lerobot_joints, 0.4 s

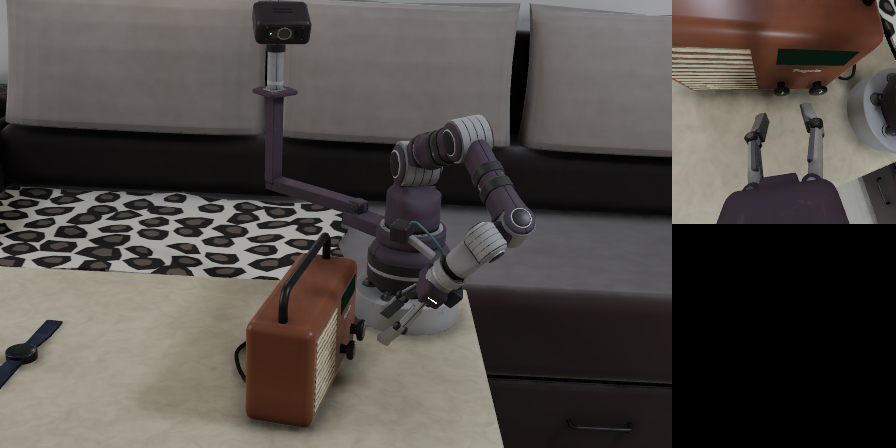R joints -63 57 9 78 75 57 -129, 193 141 96, 21 -62 -76, -72 -62 31, 41. Camera 1065 926 667, -65 -67 -35, -73 68 4
{"j1.pos": -62.6, "j2.pos": 56.9, "j3.pos": 9.3, "j4.pos": 78.3, "j5.pos": 75.3, "j6.pos": 56.9, "j7.pos": -129.4, "grip.pos": 45}

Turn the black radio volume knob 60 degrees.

{"j1.pos": -67.4, "j2.pos": 70.3, "j3.pos": -4.4, "j4.pos": 66.5, "j5.pos": 71.4, "j6.pos": 66.0, "j7.pos": -127.7, "grip.pos": 45}
